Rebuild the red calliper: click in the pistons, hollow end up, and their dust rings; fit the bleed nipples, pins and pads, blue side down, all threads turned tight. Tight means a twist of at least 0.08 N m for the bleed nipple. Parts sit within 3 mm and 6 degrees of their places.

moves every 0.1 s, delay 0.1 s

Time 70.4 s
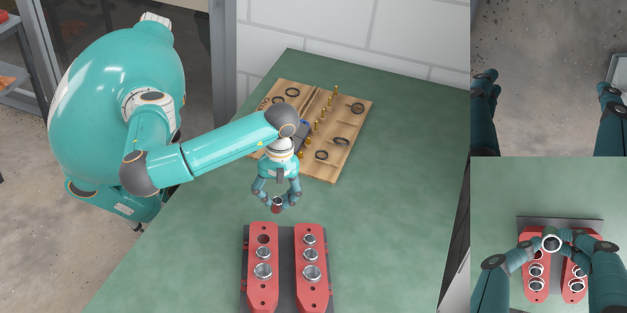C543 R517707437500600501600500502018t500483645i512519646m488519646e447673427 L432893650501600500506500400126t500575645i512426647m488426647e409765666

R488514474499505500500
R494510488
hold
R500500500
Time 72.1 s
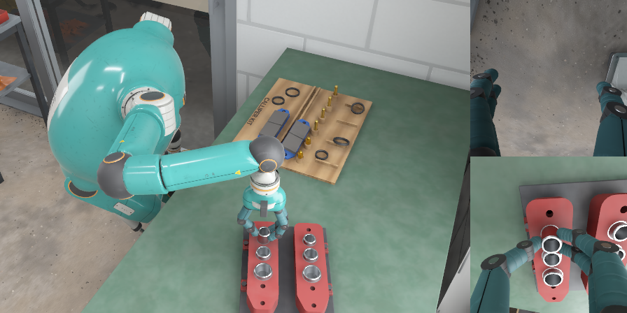C543 R510716425500600500600500494018t500483645i512518646m488519646e438673427 L432893650501600500506500400126t500575645i512426647m488426647e409765666

hold
hold
hold
hold
hold
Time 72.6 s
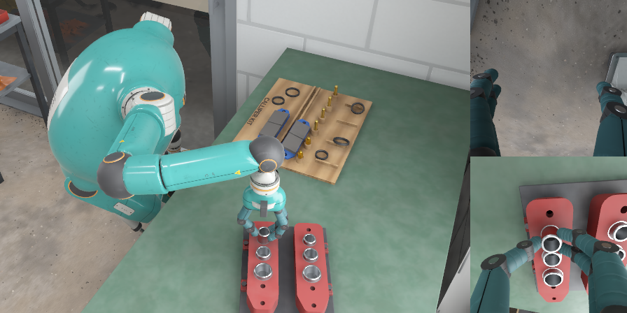C543 R510716425500600500600500494018t500483645i512519646m488519646e438673427 L432893650501600500506500400126t500575645i512426647m488426647e409765666

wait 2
R500501500
R500503500
R500504500
R500504500
R500504500
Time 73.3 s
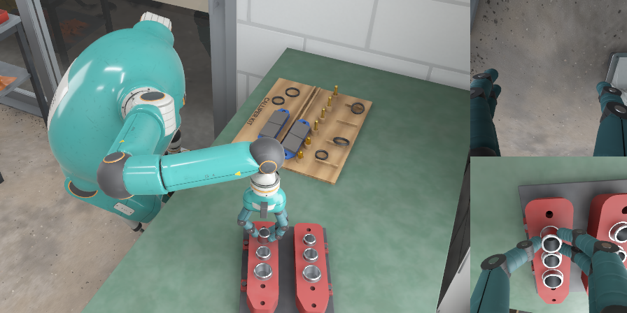C543 R510717425500600500600500494018t500483645i512519646m488519646e438673427 L432893650501600500506500400126t500575645i512426647m488426647e409765666

R500503500
R500502500
hold
hold
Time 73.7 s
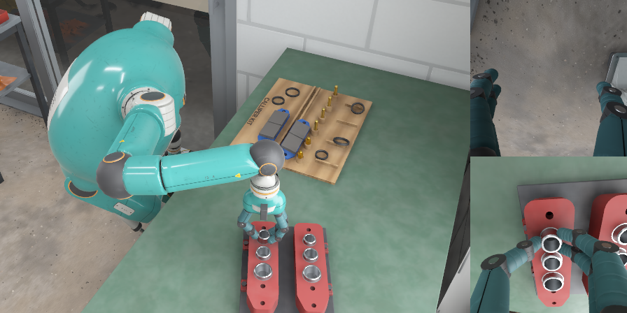C543 R510718425500600500600500494018t500483645i512519646m488519646e437673427 L432893650501600500506500400126t500575645i512426647m488426647e409765666

hold
R500500500500498500500t500509497i500493498m500493498
R500499500t500501500i500499500m500499500
R500497500t500499500i500501500m500501500
R500494500500502500500t500498500i500502500m500503500
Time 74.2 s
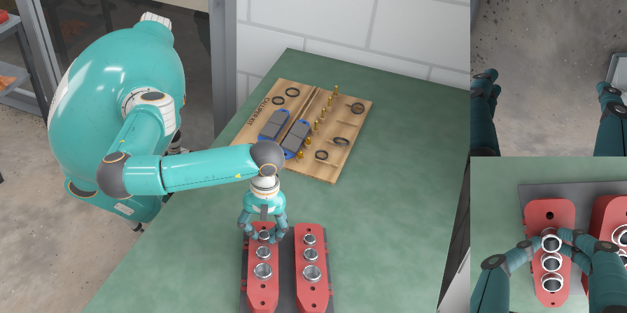C543 R510718425500600500600500496020t500482646i512519646m488519646e437673427 L432893650501600500506500400126t500575645i512426647m488426647e409765666

R499490500t500497500i500503500m500504500
R497488500t500494500i500505500m500505500
R491492500i500503500m500502500
R487497500
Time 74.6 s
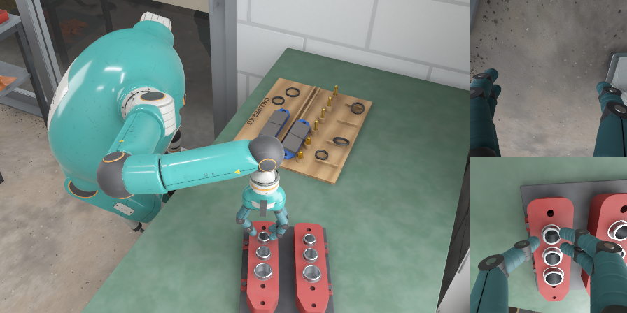C543 R510714425500600500600500494028t500478646i512523646m488524647e437673427 L432893650501600500506500400126t500575645i512426647m488426647e409765666

R488503500
R492507500
R497511500
R499513500
